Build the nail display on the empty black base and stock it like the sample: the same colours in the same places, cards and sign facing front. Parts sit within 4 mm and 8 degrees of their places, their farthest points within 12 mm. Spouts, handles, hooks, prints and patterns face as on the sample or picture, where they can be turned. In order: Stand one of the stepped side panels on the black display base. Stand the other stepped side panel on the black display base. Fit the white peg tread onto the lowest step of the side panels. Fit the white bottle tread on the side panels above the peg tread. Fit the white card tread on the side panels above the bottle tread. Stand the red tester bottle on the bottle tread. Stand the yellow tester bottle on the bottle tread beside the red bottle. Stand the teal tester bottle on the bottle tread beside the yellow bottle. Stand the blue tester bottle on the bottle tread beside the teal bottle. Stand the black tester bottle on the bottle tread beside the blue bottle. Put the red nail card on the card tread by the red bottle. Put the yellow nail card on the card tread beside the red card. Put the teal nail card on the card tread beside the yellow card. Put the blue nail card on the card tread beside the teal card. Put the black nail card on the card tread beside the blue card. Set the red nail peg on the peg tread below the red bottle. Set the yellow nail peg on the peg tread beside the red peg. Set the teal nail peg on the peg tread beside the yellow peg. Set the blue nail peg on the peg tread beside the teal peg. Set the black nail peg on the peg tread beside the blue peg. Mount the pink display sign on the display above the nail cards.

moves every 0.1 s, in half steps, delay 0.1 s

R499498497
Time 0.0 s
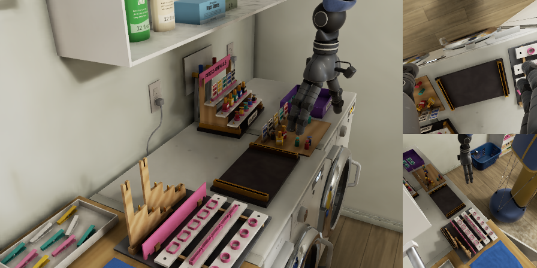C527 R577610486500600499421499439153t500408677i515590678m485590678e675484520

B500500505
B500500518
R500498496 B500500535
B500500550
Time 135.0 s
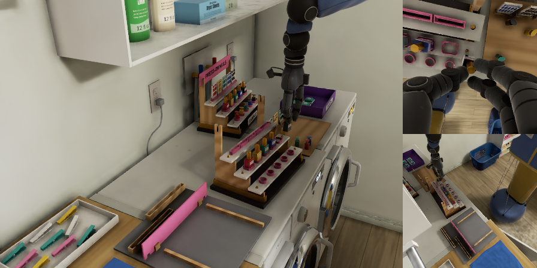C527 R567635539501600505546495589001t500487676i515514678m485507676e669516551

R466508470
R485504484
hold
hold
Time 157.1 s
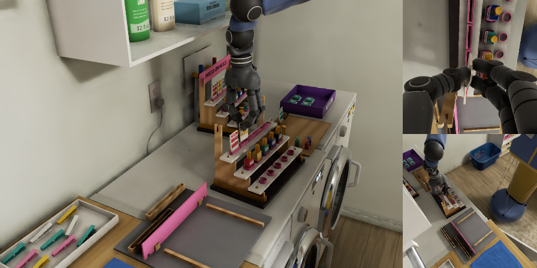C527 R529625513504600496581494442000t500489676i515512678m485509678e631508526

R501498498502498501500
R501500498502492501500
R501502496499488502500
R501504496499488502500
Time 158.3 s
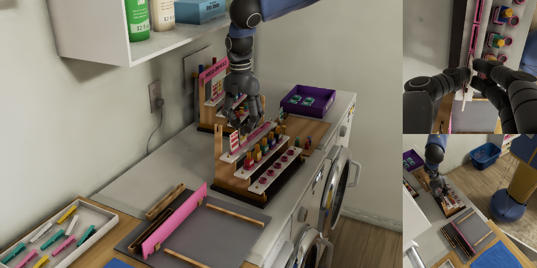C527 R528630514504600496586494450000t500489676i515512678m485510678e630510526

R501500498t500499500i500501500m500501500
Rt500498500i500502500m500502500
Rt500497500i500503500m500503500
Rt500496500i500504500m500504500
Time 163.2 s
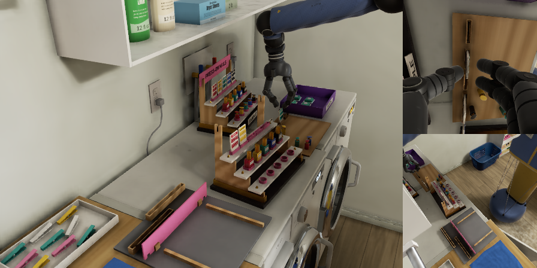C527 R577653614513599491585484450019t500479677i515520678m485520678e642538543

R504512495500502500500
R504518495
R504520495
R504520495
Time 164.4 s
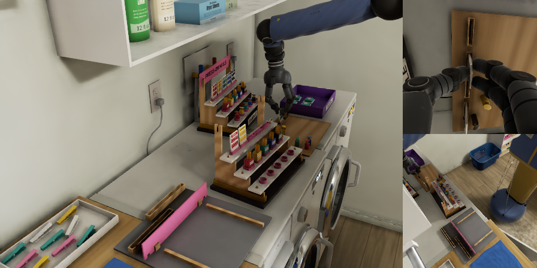C527 R577661614513599491585484449001t500488677i515511678m485513678e642543543

Rt500499500i500501500m500496500
Rt500502499i500498499m500499500
hold
Rt500504499i500497499
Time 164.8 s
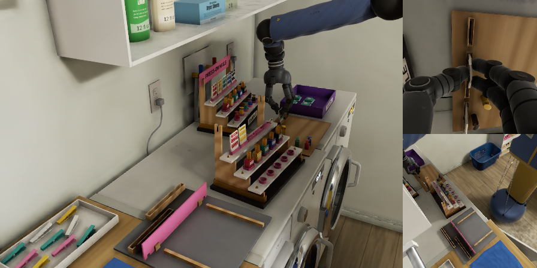C527 R577661614513599491585484449000t500488677i515511678m485511678e642543543

R504494495
R504484495m500499499
R504466495
R502448494
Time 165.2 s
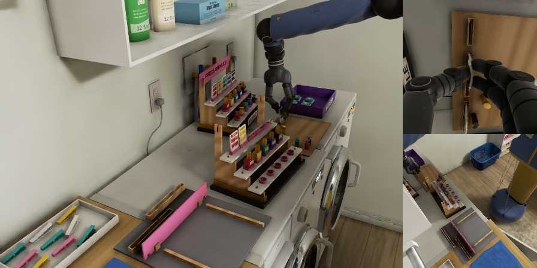C527 R577658614513599491585484450000t500489677i515511678m485512678e642541543

R502432488
R502424482
R501426462
R499430440501502503500
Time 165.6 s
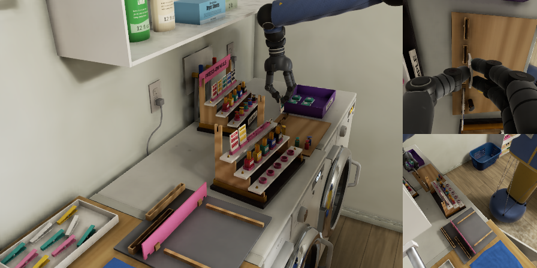C527 R577644611513599491585485449000t500490677i515510678m485513678e647530544

R496432420
R492432405501502503500
R482434391499504502500
R478436387499504502500
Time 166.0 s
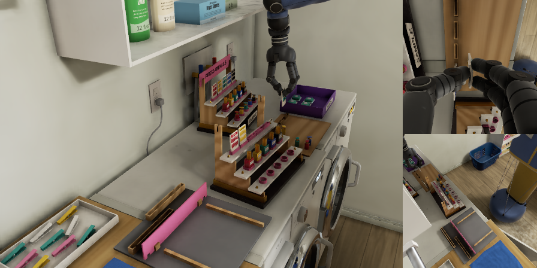C527 R575631595510599493584488448000t500490677i515510678m485513678e658518547

R472442385499504502500
R468448384499504502500e502470490
R462458384499502502500e488474485
R454466383501502503500e476482483
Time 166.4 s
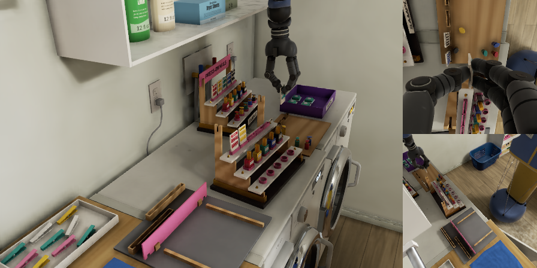C527 R567619569508599494583490446000t500490677i515510678m485513678e664507546

R447478384501504503500e466494481
R442488385499504502500e456504480
R436502389499502502500e445510476
R430512395500502504500e439514473
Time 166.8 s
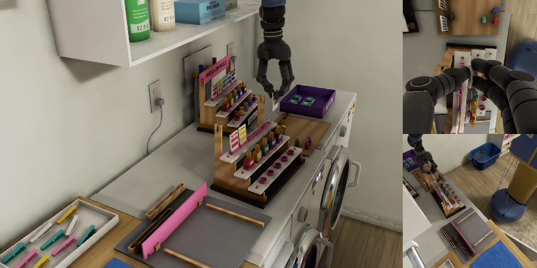C527 R555617545507600495582492443000t500490677i515510678m485513678e656505541

R428522401500502504500e434522471
R431528411501504503500e433526469
R441530429
R455524447501502503500
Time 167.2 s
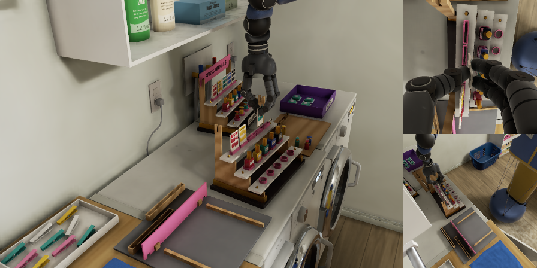C527 R540623527506600496581493442000t500490677i515510678m485513678e642508534

R473516469
R487504484
hold
R501498496499500502500
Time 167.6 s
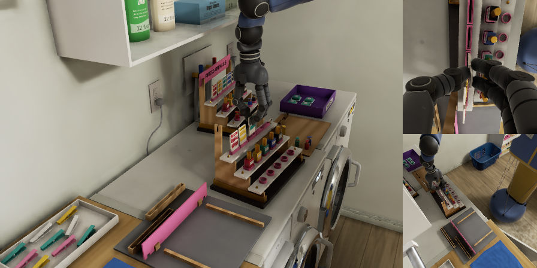C527 R536625523505600496581494441000t500490677i515510678m485513678e639510533

hold
hold
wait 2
R499496497
hold
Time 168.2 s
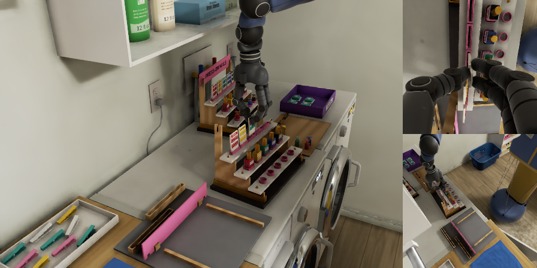C527 R536626523504600496581494441000t500490677i515510678m485513678e639511533

hold
hold
R501498498500502500500
R501500498499506502500
R501502498501508503500
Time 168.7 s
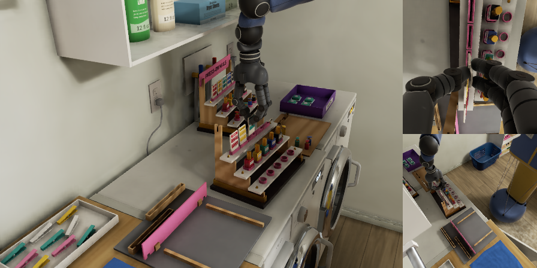C527 R536626523504600496580494441000t500490677i515510678m485513678e640511533

R501504496501510503500
R501506496
R501508498500504500500
R499508497
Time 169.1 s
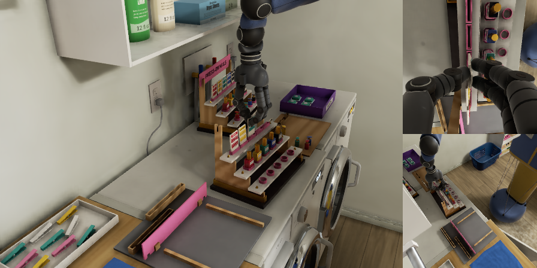C527 R536627524502600496577496436000t500490677i515510678m485513678e640513535

R499508497
R499508497
R499504497
R499502497t500502499
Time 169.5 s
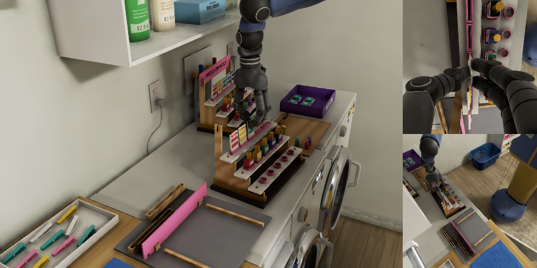C527 R536629524503600496576495436000t500490677i515510678m485513678e640514535

Rt500501500i500499500m500499500
R501500496t500499500i500501500m500501500
Rt500498500i500502500m500502500
Rt500497500i500504500m500504500
